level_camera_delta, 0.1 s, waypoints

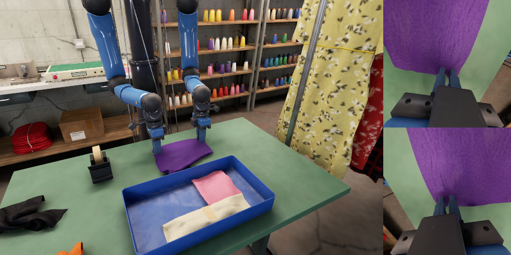R -156 535 758, 0 100 1, 42 1 -91, 13. L 39 535 847, 0 100 0, -41 -1 91, 13. Base. Camera 548, 0 49 87, 100 1 0

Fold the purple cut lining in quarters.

R500501500500500501497 L500502500500500500496 B500500500
